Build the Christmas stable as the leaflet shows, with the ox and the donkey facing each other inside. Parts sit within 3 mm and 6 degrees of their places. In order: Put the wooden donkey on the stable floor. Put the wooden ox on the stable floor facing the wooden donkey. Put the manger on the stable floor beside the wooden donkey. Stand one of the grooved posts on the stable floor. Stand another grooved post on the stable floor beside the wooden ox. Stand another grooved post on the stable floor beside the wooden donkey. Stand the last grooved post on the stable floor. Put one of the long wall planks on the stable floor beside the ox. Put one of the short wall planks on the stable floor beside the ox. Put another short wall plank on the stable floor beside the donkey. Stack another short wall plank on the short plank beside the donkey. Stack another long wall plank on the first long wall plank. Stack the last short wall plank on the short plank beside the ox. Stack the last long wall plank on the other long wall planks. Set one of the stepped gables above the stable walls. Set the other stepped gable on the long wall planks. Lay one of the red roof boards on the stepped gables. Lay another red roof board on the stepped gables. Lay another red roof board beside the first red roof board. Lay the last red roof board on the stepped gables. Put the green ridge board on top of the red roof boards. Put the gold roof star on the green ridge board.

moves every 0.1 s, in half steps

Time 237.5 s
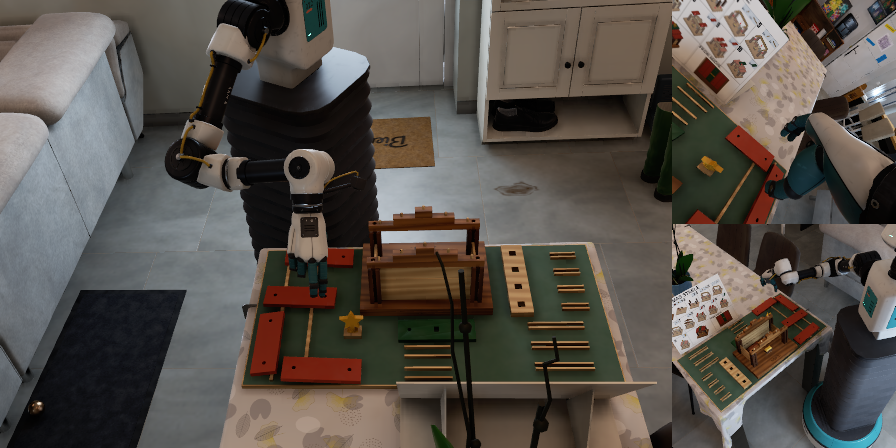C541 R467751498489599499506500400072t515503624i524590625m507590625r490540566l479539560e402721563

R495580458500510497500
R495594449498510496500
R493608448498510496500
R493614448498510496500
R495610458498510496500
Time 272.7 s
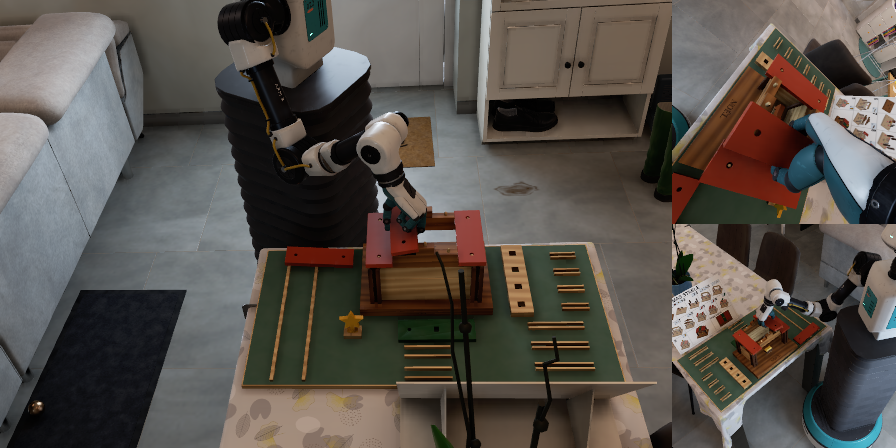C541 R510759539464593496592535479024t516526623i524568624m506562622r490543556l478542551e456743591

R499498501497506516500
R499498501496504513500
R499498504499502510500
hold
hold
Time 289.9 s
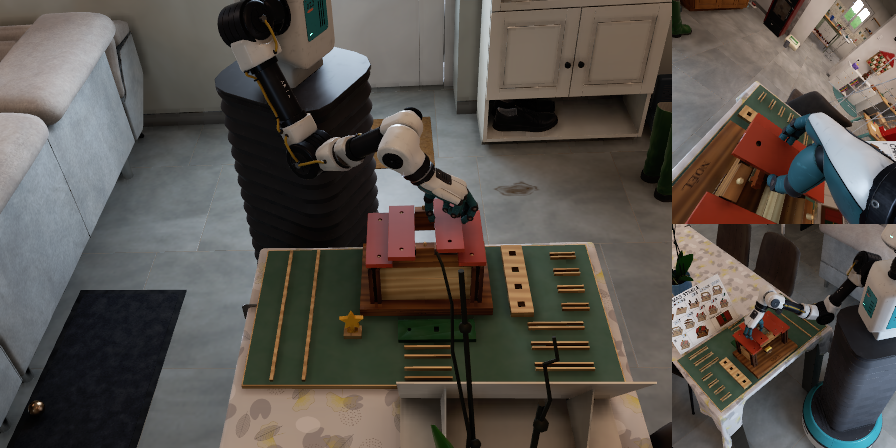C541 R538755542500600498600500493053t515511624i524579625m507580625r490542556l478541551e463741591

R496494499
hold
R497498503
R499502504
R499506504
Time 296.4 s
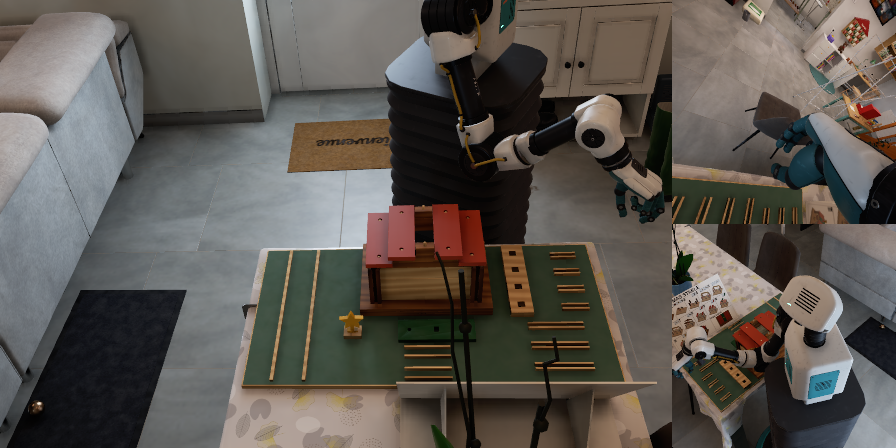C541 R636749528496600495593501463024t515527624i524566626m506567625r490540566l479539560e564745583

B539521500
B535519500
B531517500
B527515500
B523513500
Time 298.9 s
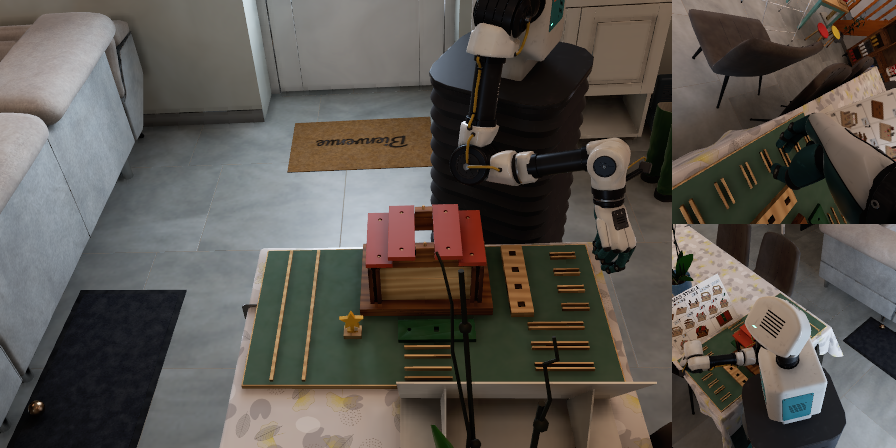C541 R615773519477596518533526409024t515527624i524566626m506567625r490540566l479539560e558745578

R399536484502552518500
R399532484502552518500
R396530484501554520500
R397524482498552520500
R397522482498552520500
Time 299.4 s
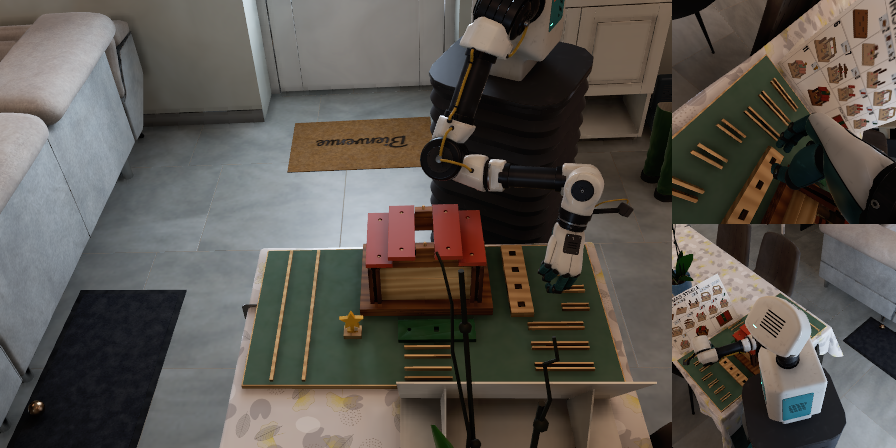C541 R589781515473591531485528405024t515527624i524566626m506567625r490540566l479539560e540735570

R394520480497552519500
R393518478497552519500
R393514478495552520500
R391510480495552520500
R399508481494548519500
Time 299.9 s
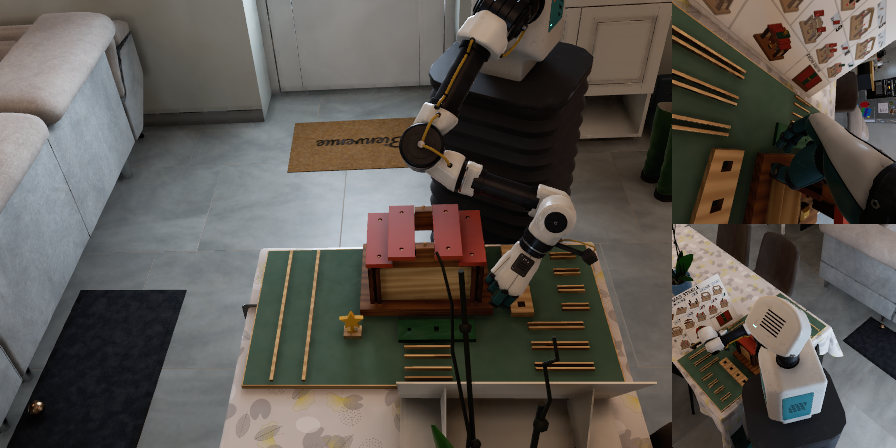C541 R561785510475588540441518421024t515527624i524566626m506567625r490540566l479539560e527720561

R406506479494544516500
R426510484494534513500
R443518489493526510500
R467528495497516506500
R484532497499508504500
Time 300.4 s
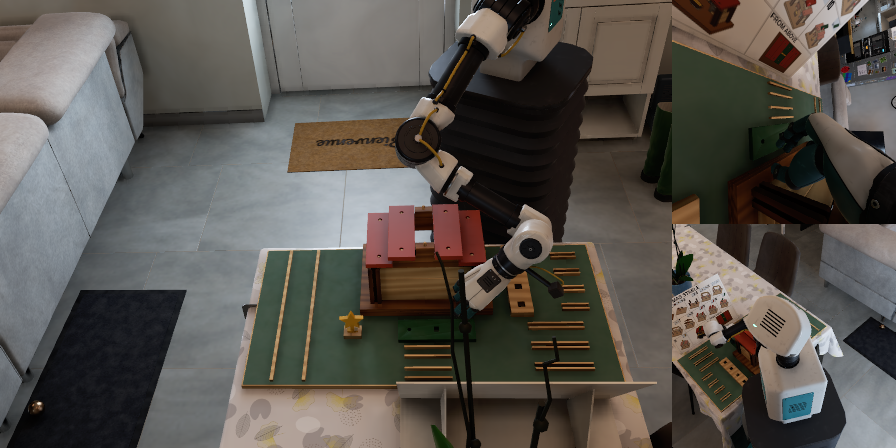C541 R546791507478588542422510438024t515527624i524566626m506567625r490540566l479539560e524714558

R497522500
R500510503
hold
hold
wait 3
R506496500
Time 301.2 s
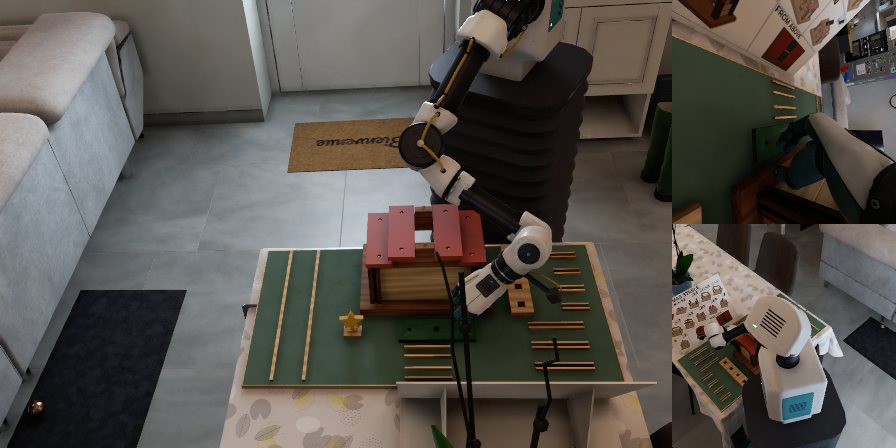C541 R545793507477588542422509438024t515527624i524566626m506567625r490540566l479539560e526719560

hold
hold
hold
R501506501
R500516503499502499500
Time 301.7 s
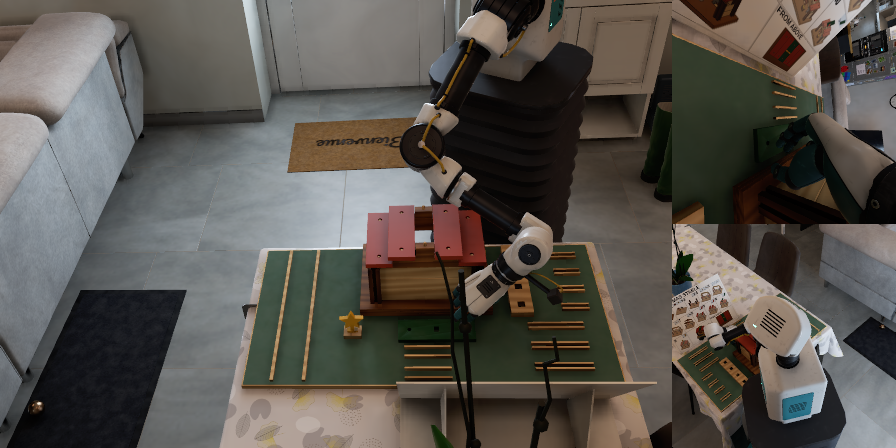C541 R546794506477588542422509438024t515527624i524566626m506567625r490540566l479539560e527720561

R500522503
R501522501
R501520501
R504514501
R510506501
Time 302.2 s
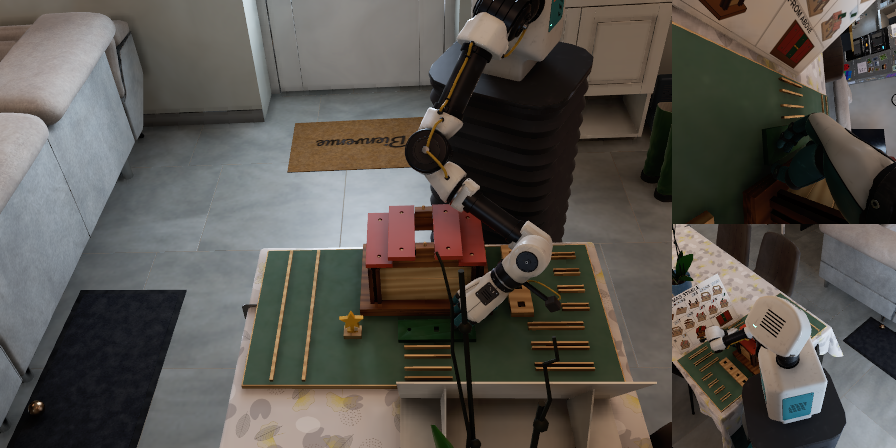C541 R546800507477588542422509439024t515527624i523566625m506567625r490540566l479539560e530725563

R518502501
R530502500
R537502498i501500500
R544502499
R547500499
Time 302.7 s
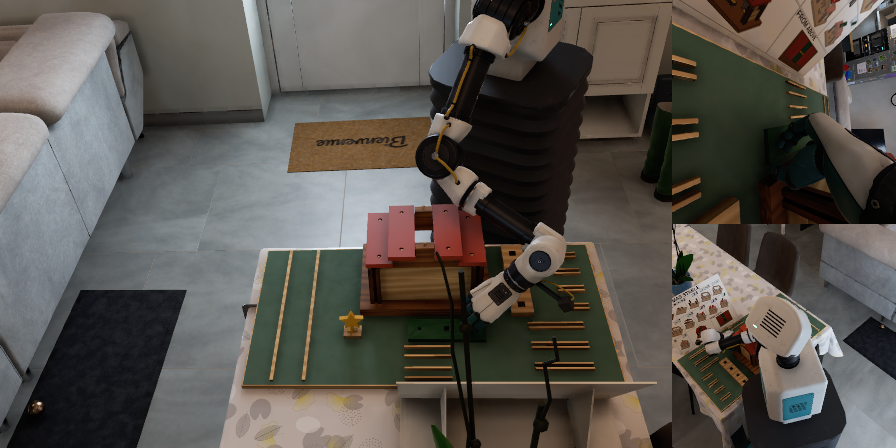C541 R552800506477588541422509439024t515527624i523566625m506567625r490540566l479539560e537730564

R548500498i501501500
R546500493
R547500486i502499500
R547500478
R544502472
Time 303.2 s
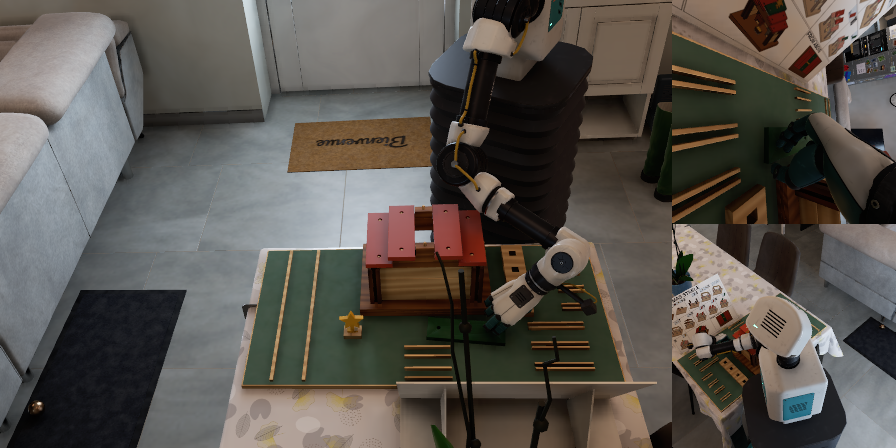C541 R563799502477588542421508439024t515527624i524566625m506567625r490540566l479539560e549736564

R541502470
R532502464
R525502461
R518500457
R513500453i502504501
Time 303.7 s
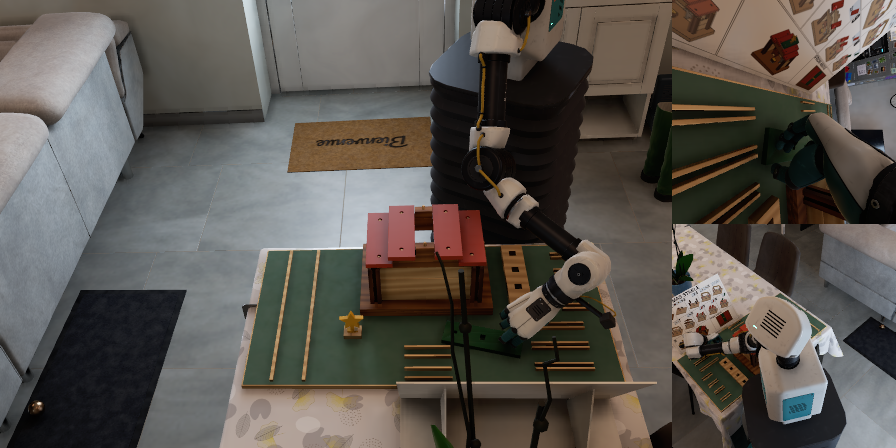C541 R569800493477588542421509439022t515527624i524562624m506567625r490540566l479539560e562736559

R508500453i502506501
R503500455
R502500456i502508502
R502498462i502509502
R503490476i502511503
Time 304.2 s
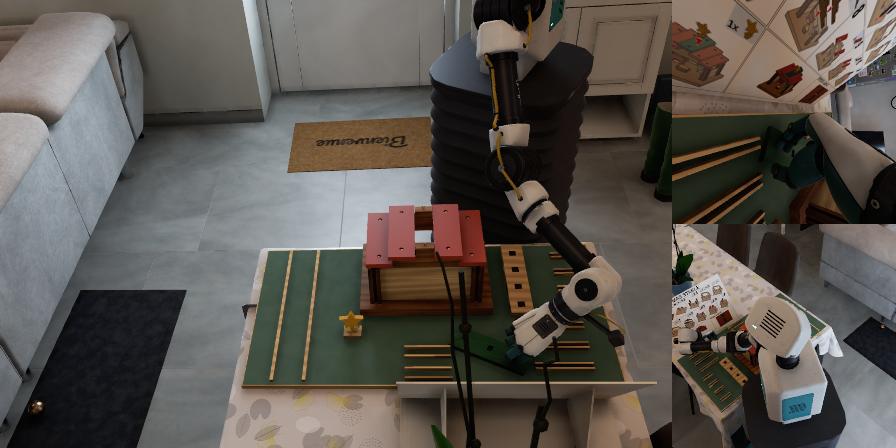C541 R570800483477588542421509439022t515527624i524562624m506567625r490540566l479539560e574731552

R502480491
R499464499i501508502
R497448503499498499500t500494500i500508500m500505500
R493436505493496496500t500482500i498514499m500517500
R488434508487494494500t500477500i498517498m500521500
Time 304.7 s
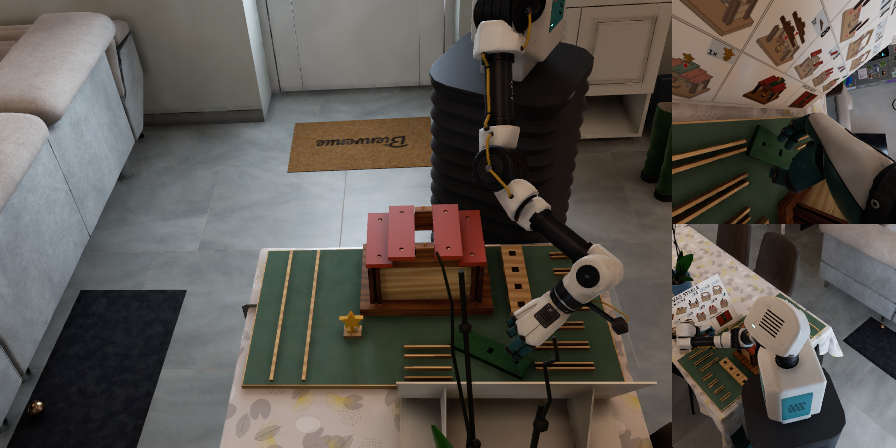C541 R570789481478590538423508437047t515517625i524581626m506577626r490540566l479539560e567731552

R478444510481490488500i499513499m500518500
R471460511475486483500
R468476511472482480500
R469488513471482479500
R474502511473484479500
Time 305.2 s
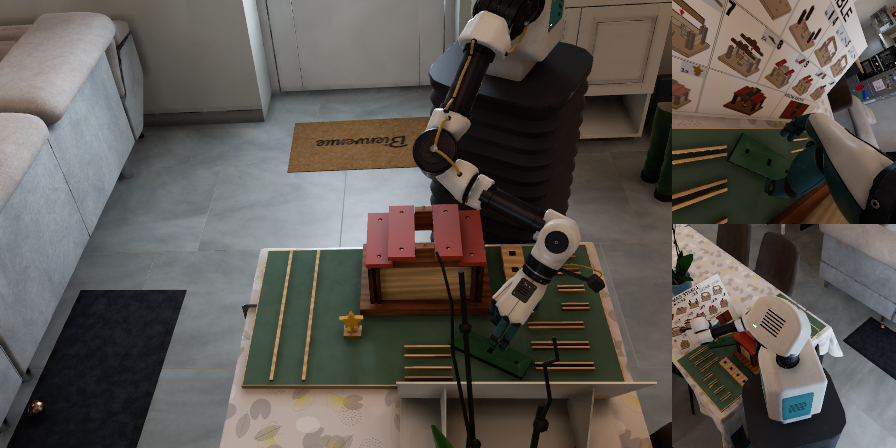C541 R563783483487598517432503427072t515504624i524591626m506590626r490540566l479539560e534720554

R476512511475486480500
R482528511481488483500
R486542509487490485500
R490548505491494489500
R496544502
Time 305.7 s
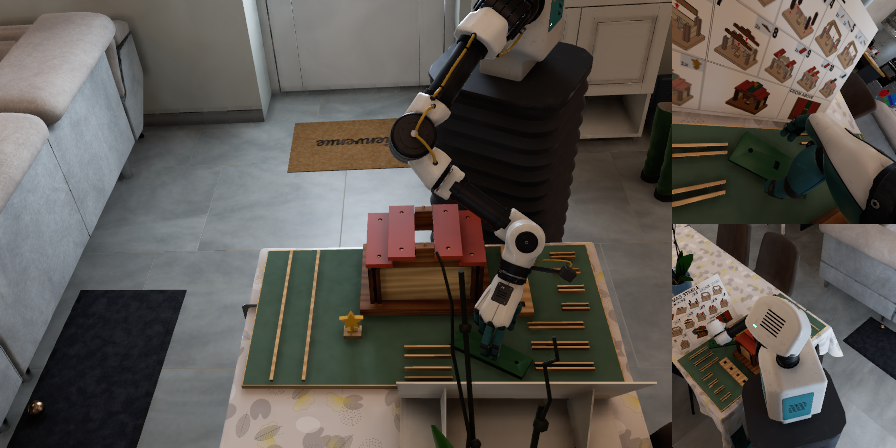C541 R559792484500600501440501420072t515503624i524591626m506590626r490540566l479539560e521711558

R500528500
R501512501
hold
hold
R500512503499496501500
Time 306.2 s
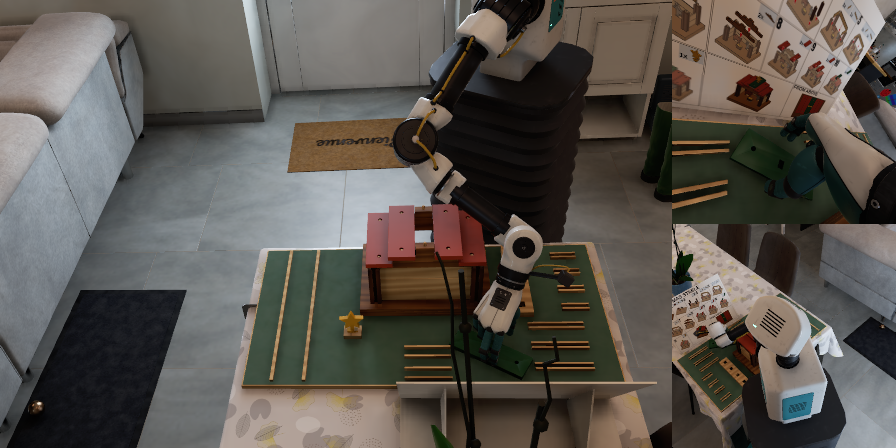C541 R559795484500600500440500420072t515503624i524591626m506590626r490540566l479539560e523716561

R499526504
R499536504497496500500
R500532500
R501520501
hold
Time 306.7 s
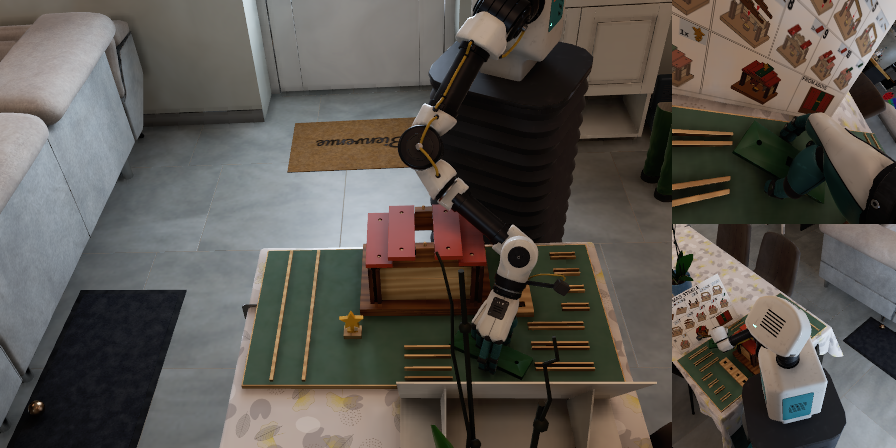C541 R558803484500600499442499418072t515503624i524591626m506590625r490540566l479539560e526724566

hold
Rt500505500i500496500m500495500
R503498500
Rt500505500i500496500
Rt500505500i500495500m500495500
Rm500495500
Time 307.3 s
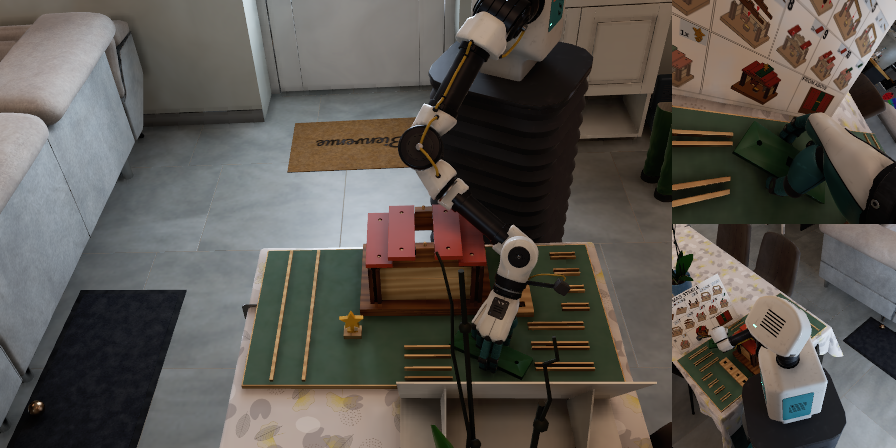C541 R558803484500600499442499418064t515508624i524586626m506587625r490540566l479539560e527724566

Rt500504500i500495500m500495500
R501498501t500504500i500495500m500495500
Rt500504500i500495500m500495500
Rt500499500i500501500m500495500
Rm500495500
Rm500495500
Rt500505500i500497500m500498499
Rt500512499i499493499m500495498r500500498l500500498
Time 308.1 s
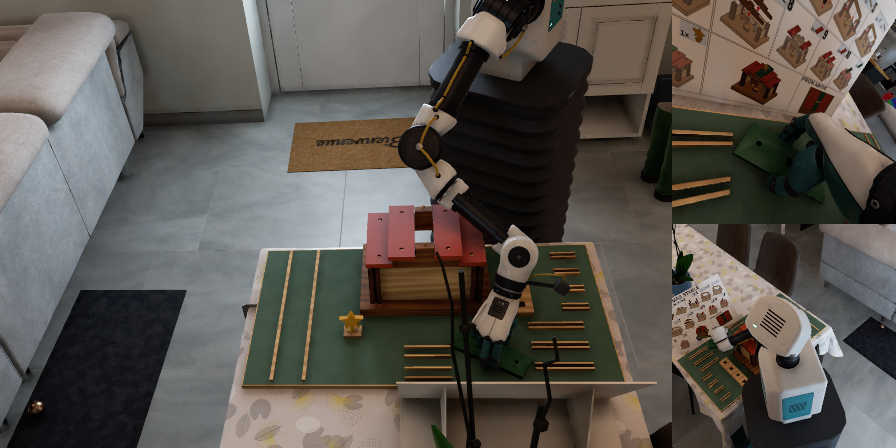C541 R558803484500600499442499418057t515510624i524582626m507581626r490540566l479539560e527724566

Rt501518498i499490499m500492498r500500497l501500497
Rt501518498m500491498
Rt501519498i499491500m499491499r500500497l501501497
R500494500r500500497
R500480500i500491499l500500498
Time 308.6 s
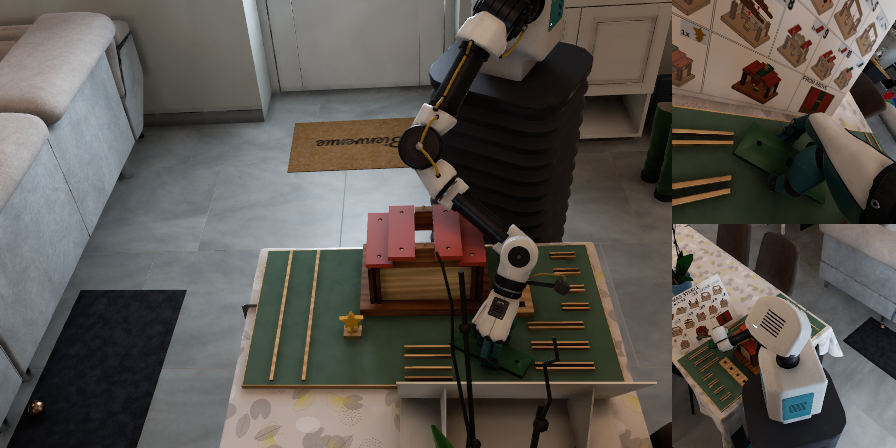C541 R558803485500600499442499418053t515512624i523580626m506580625r490540562l479540556e526723566

R503464500m500491498r500500497l500500498
R503460500
R501464501r500501497l500501498
R501478501
R503488503
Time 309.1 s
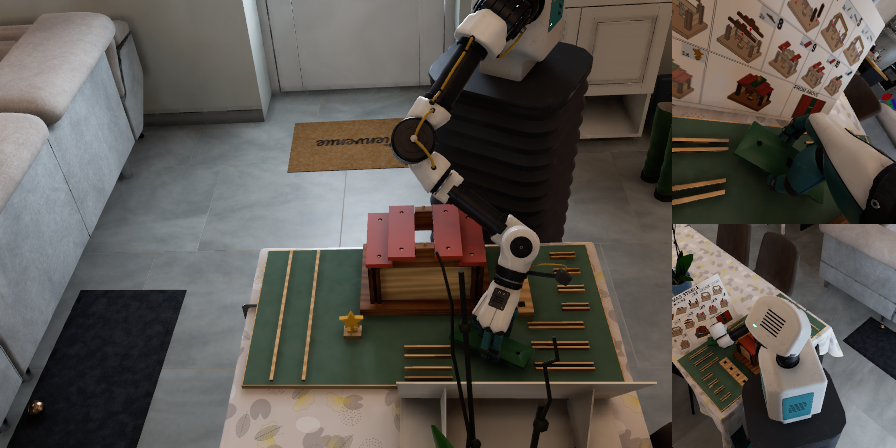C541 R558796484500600498442499418053t515512624i524580625m506580625r490540558l479540553e522716561

Rr499501498l500501498
R501496501501500501500
hold
R503496500r500502499
hold
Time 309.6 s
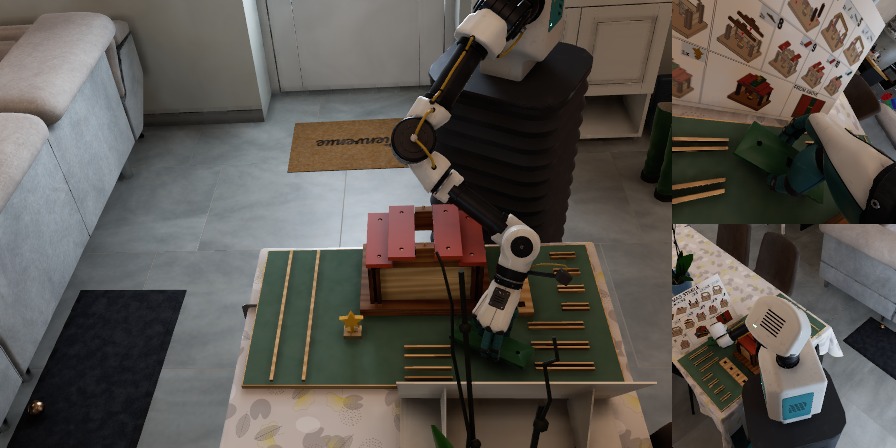C541 R558796485500600499442499418053t515512624i524580625m506580625r490542556l478541551e522716561

R503482500
R507454498500496500500
R521434495503488500500
R541430491506478500500
R562442489510468498500
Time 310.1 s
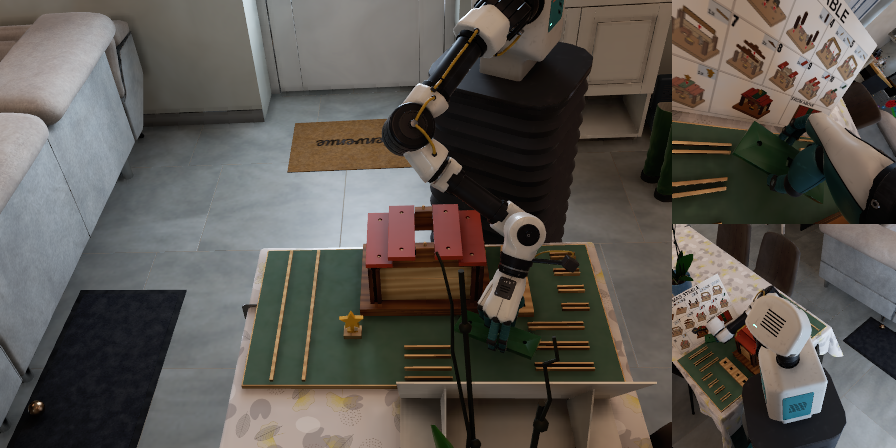C541 R562785483500600501449501414053t515512624i524580625m506580625r490543556l478541551e519699551

R580456486513456498500
R586468489514450499500
R589472491511446499500
R586472497510444498500
R585470502508442497500
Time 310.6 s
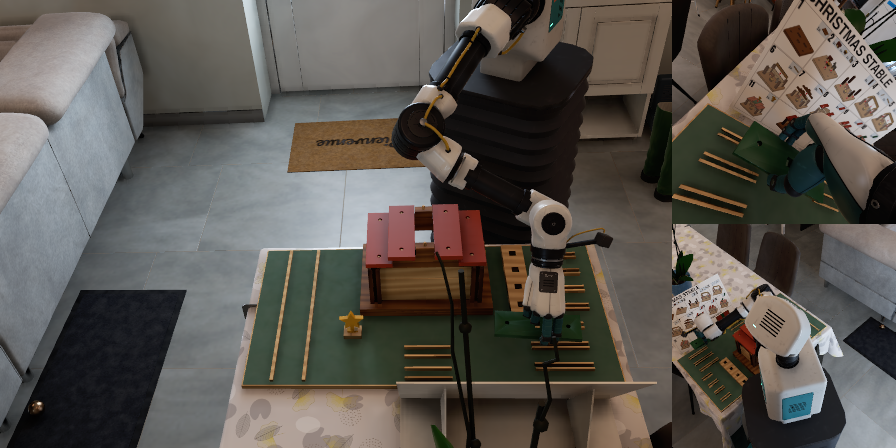C541 R583777481499599511489511401053t515512624i524580625m506580625r490543556l478541551e524701548

R581468506508442497500
R580468510506440497500
R576466515504440496500
R572466519504442496500
R568464524503442494500
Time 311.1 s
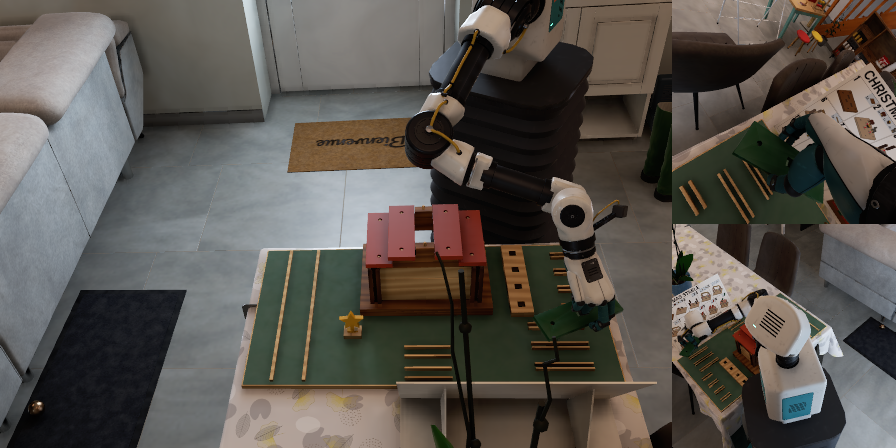C541 R602770484495599515540516410053t515512624i524580625m506580625r490543556l478541551e529705546

R564466528501442496500
R562464532500442494500
R561464537500442494500
R557462541498444493500
R556460545495442493500
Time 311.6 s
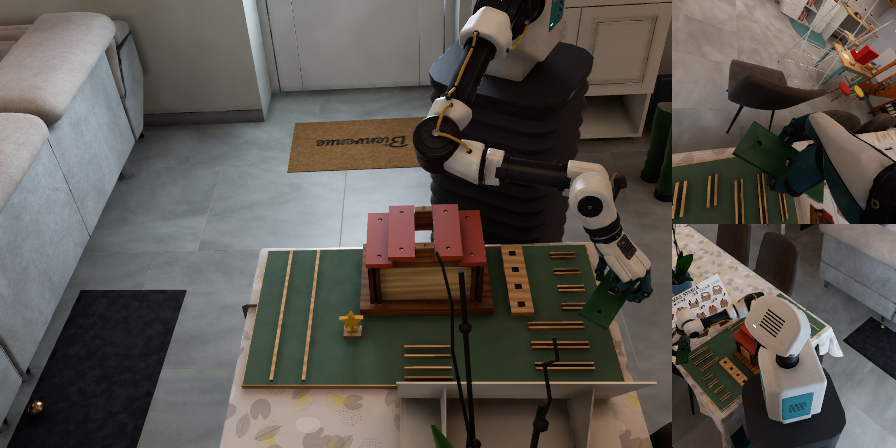C541 R617761492493599512579513440053t515512624i524580625m506580625r490543556l478541551e533706544

R550462549495442493500
R549462553495442493500
R545460557495444493500
R543460560494444492500
R537464558494448492500
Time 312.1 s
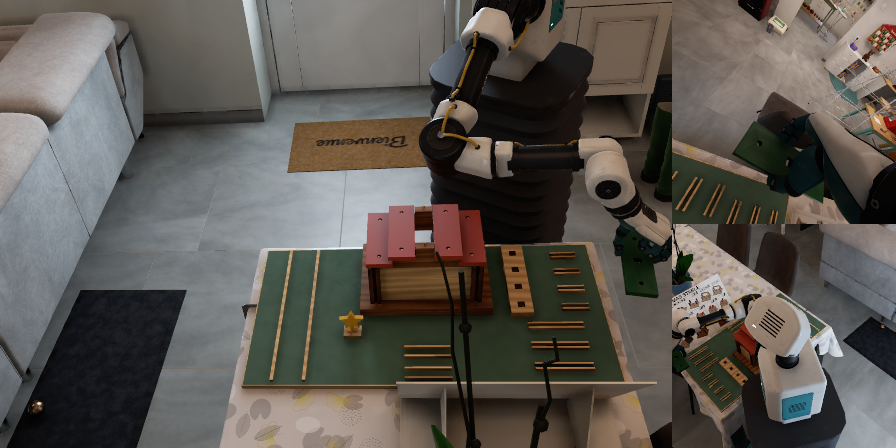C541 R629752505495600503599506485053t515512624i524580625m506580625r490543556l478541551e537707542

R532468554494454492500
R526472548495464493500
R523476543497468494500
R517482532497476497500
R509490517
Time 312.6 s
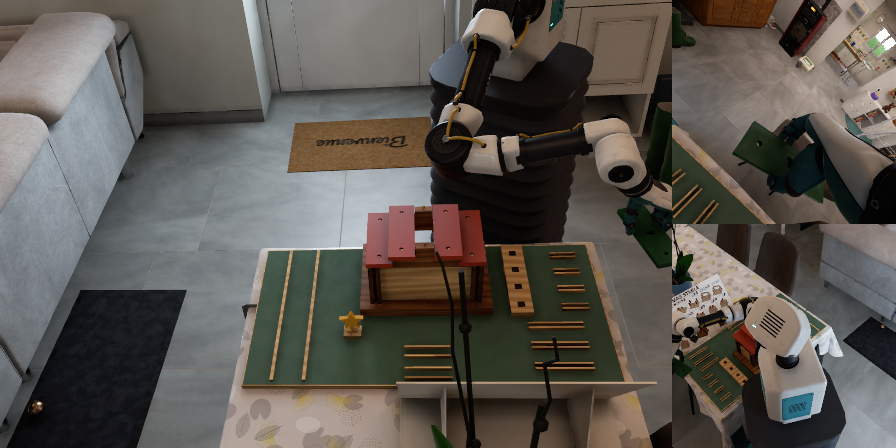C541 R635746516500600498598500517053t515512624i524580625m506580625r490543556l478541551e540710542

hold
R501496501501500499500
hold
hold
R500498503
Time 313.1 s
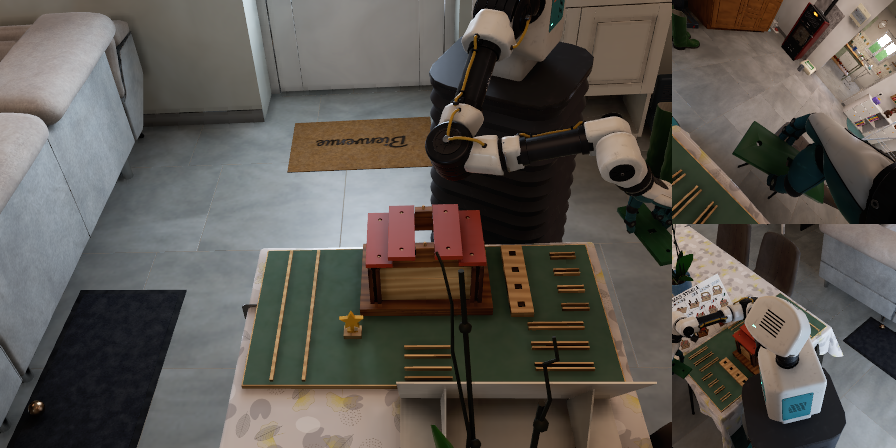C541 R636746516501600498598500519053t515512624i524580625m506580625r490543556l478541551e540709542

B496499498
B490497495
B482494492
B475492488
B467490484
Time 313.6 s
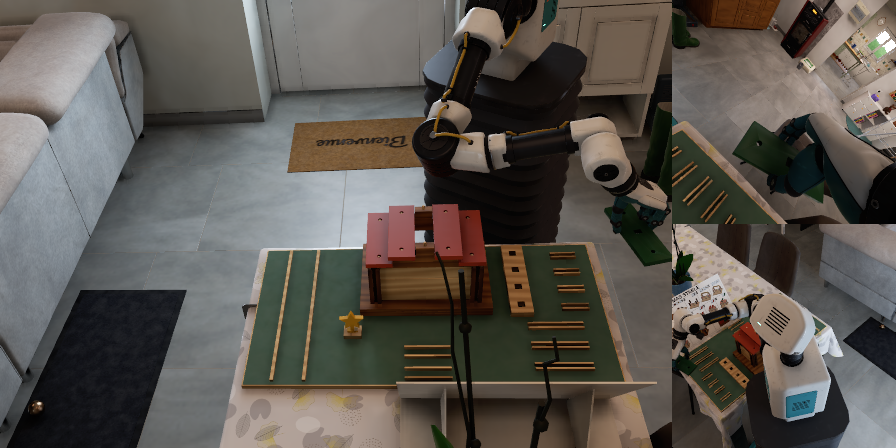C541 R626746517500600498599500517053t515512624i524580625m506580625r490543556l478541551e530708545

R496494504499500499500 B462488482
B457486480
B453485478
B449485476
B448484475
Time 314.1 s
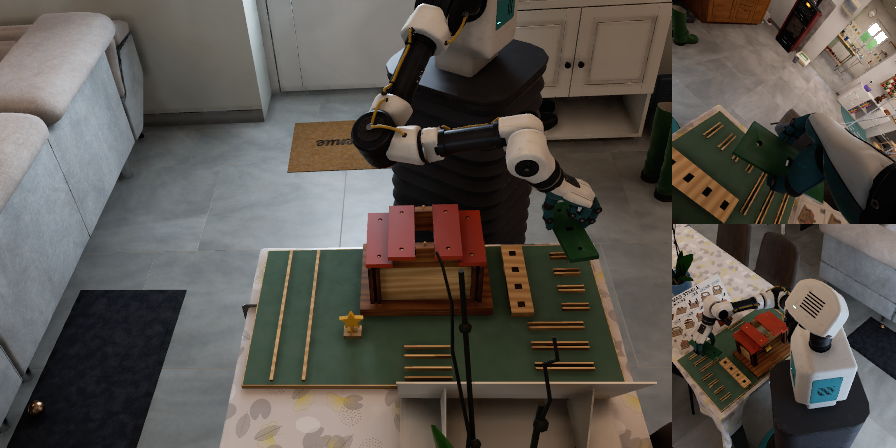C541 R593746523501600498600500509053t515512624i524580625m506580625r490543556l478541551e499709558

B446484474
B446484474
B447484475
B450485476
B454486478
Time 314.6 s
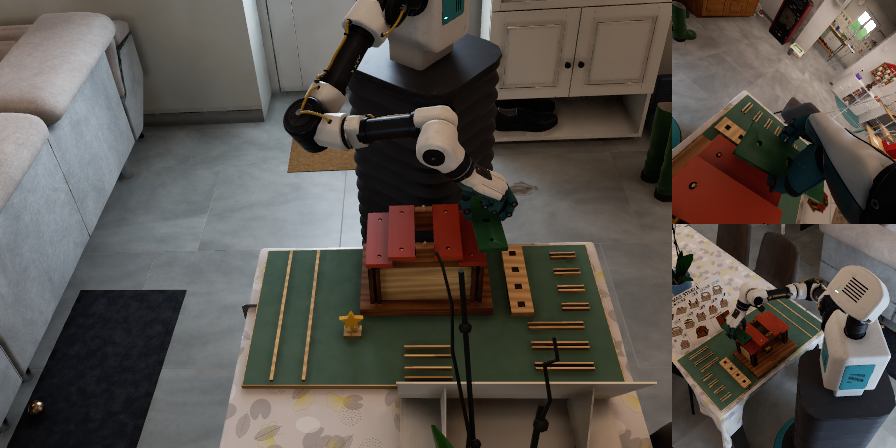C541 R553746533501600497600499500053t515512624i524580625m506580625r490543556l478541551e464709577

B459487480
R506500500 B464489483
B470491486
B476492489
B484495492
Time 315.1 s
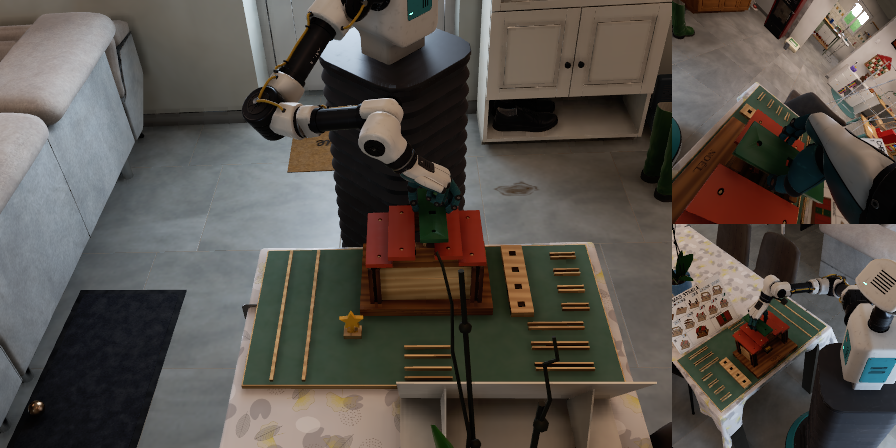C541 R528746542501600497600499494053t515512624i524580625m506580625r490543556l478541551e442709591

B491497495
hold
hold
hold
hold
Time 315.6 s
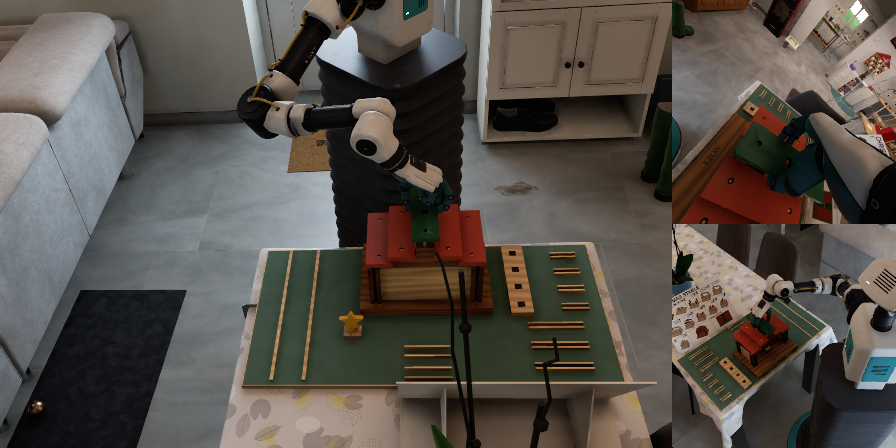C541 R526746543500600498600500493053t515512624i524580625m506580625r490543556l478541551e439709593

hold
R500508503
R500518503
R503516503t502519498i498491499m500492499
hold
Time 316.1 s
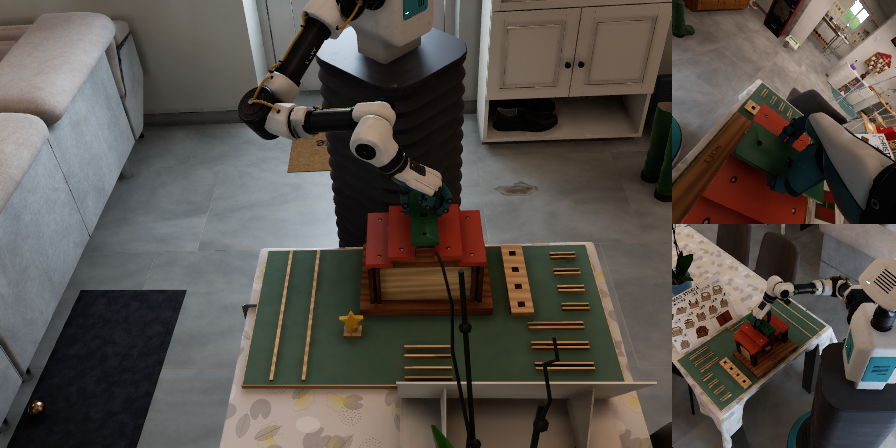C541 R525749543500600498600499493053t515512624i524580625m506580625r490543556l478541551e440712594

R503500500
hold
hold
hold
R503496503497498500500
R503498503496496502500
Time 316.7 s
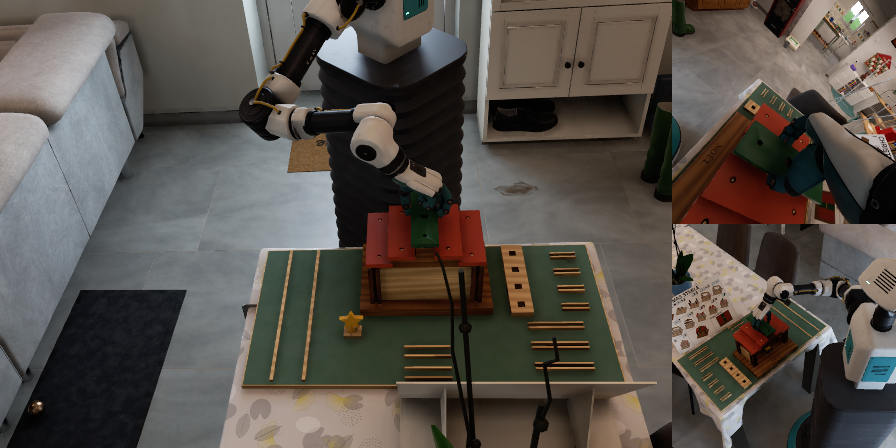C541 R525749543500600497600499493053t516512625i523580625m507580626r490543556l478541551e440712594

R501502501
R501504501
R501510501
R503516503
R503516503
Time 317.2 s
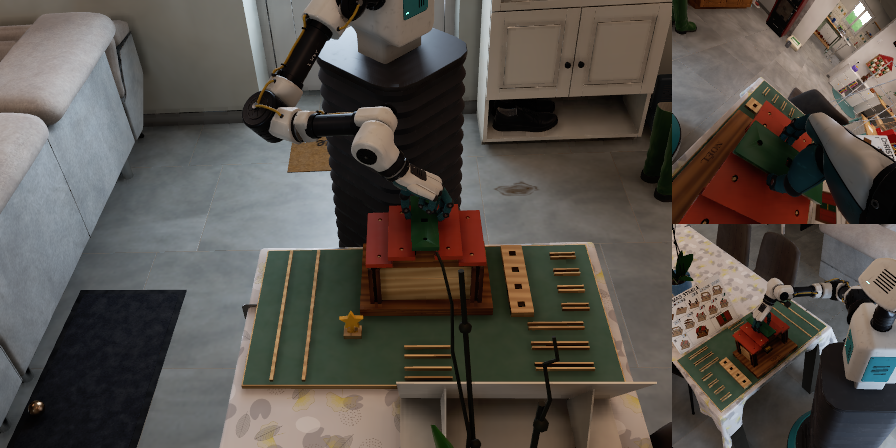C541 R525752543500600496600500495053t516512625i523580625m507580626r490543556l478541551e442715595

R501512501
Rt500519497i500491499
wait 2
Rt500509499i499495499m500496499
Rt501500500i499500500m500499500
Rt500498500i500502500m500502500
Rt500496500i500504500m500504500
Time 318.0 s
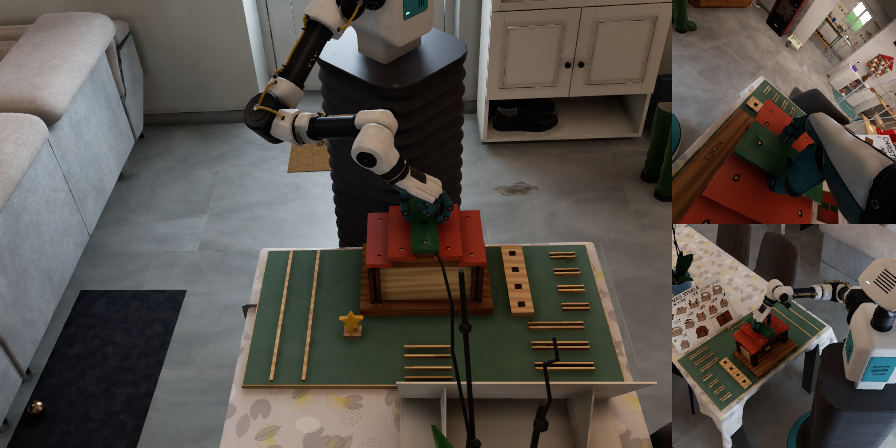C541 R525754543500600496600500494055t516510624i523581625m507581626r490543556l478541551e442716596

Rt500494500i500507500m500508500r500499502l500499501
Rr500497503l501497503
Rt500498500i500503500m500503499r500498506l500498505
Rr500499504
Rl500500503
